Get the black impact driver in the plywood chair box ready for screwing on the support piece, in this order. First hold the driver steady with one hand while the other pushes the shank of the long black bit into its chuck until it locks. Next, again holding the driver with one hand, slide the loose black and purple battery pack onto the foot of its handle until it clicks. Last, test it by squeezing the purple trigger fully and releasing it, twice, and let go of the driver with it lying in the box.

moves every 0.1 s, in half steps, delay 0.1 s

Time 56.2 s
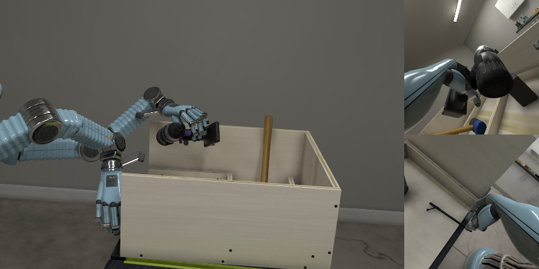C516 R445676610508597524511523403010t516576626i525602627m507602627r489603623l473605606e396592583 L494623668539586467450549571050t516451628i524389628m507381628r488375623l473380607e405641684

Ri500495500m500495500r500495500l500495500
Ri500495500m500495500r500495500l500495500
Rt500503500i500496500m500495500r500495500l500496500
Rt500505499
hold
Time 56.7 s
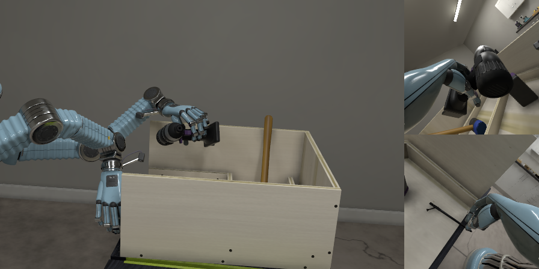C516 R445676610508597524511523403003t516575627i525595627m507595627r489596623l472598606e396592583 L494623668539586467450549571050t516451628i524389628m507381628r488375623l472380607e405641684

Rt500499500
Rt500495500
Rt500496501
hold
hold
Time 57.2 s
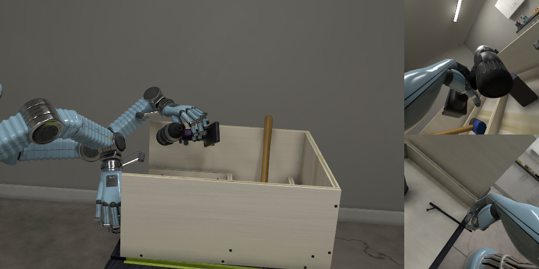C516 R445676610508597524511523403001t516576626i525593627m507593627r489594623l472597606e396592583 L494623668539586467450549571050t516451628i524389628m507381628r488375623l472380607e405641684

hold
Rt500496501i500499500
Rt500498500i499498500
Rt500500499i499500500
Rt500502499i500501500
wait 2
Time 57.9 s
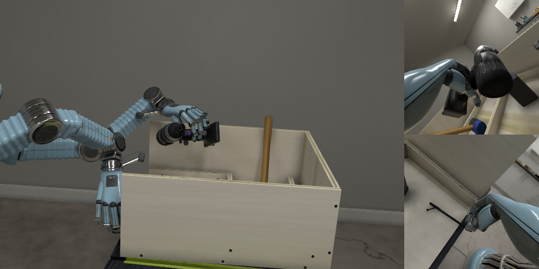C516 R445676610508597524511523403002t516575626i525594627m507593627r489594623l472597606e396592583 L494623668539586467450549571050t516451628i524389628m507381628r488375623l472380607e405641684

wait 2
Rt500497501i500499500
Rt500499500i499498500m500499500
Rt500502499i499496499m500498500
Rt500505497m500498499
Ri500497499
Ri500499500r500501500l500501500
Rt500500501i500504500m500504501r500504500l500504500
Rt500500502i501509501m500509501r500507500l500507500
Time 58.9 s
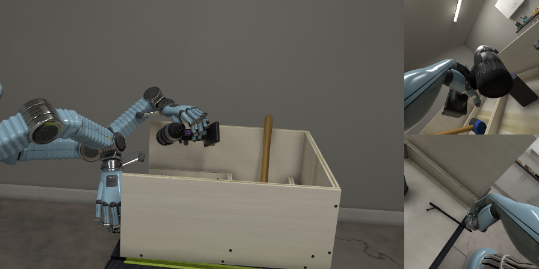C516 R445676610508597524511523403000t516578624i524590626m507591626r489594623l472597606e396592583 L494623668539586467450549571050t516451628i524389628m507381628r488375623l472380607e405641684

Ri501511501m500510501r500508500l500507500
Rt500500501l500505500
hold
hold
hold
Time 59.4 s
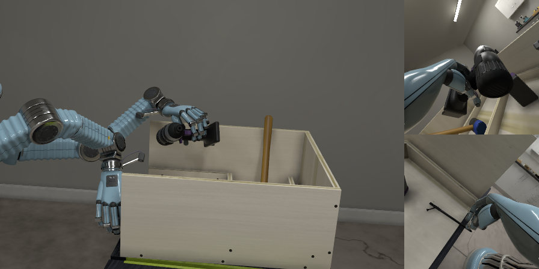C516 R445676610508597524511523403008t516577626i525601627m507601627r489603623l472605606e396592583 L494623668539586467450549571050t516451628i524389628m507381628r488375623l472380607e405641684

Rt500499500
hold
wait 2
Rt500504500i500494500m500495500r500495500l500495500
hold
Ri500494500m500495500r500495500l500495500
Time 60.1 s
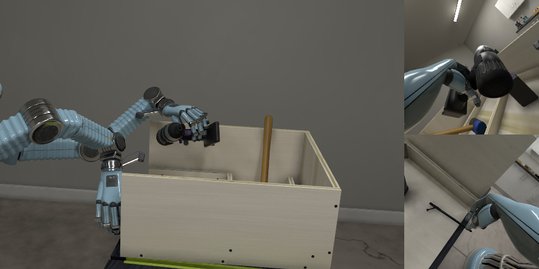C516 R445676610508597524511523403005t516578627i525599627m507599627r489600623l472603606e396592583 L494623668539586467450549571050t516451628i524389628m507381628r488375623l472380607e405641684

Ri500496500m500495500r500495500l500495500
Rt500502500i499499500m500499500 Lt498488500m499510497l502503501
Rt500504499i499498500m500499500
Rt501506498i499497499
Rt501506498m500499499
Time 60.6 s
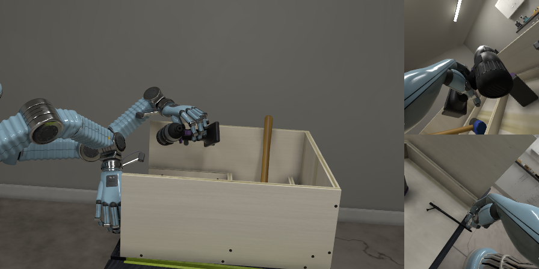C516 R445676610508597524511523403000t516582625i524593627m507595627r489594623l472597606e396592583 L494623668539586467450549571050t516451629i524389628m506381628r488375623l473380607e405641684

Rm500498499
Rt500501500i500499500m500499500
hold
Rm500499501
Rm500499500
Rt500503499m500498500
Rt500502499m500499499l500501500
Rt500499500i500502500m500502500r500503500l500504500
Rt500495501i500506500m500506500r500507500l500507500
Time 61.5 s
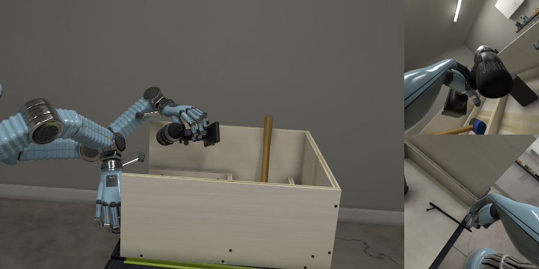C516 R445676610508597524511523403000t516583625i525594628m507594627r489594623l472597606e396592583 L494623668539586467450549571050t516451629i524389628m506381628r488375623l473380607e405641684

Rt500494501i501508500m500508500r500508500l500507500
Rt500496501i500506500
hold
hold
hold
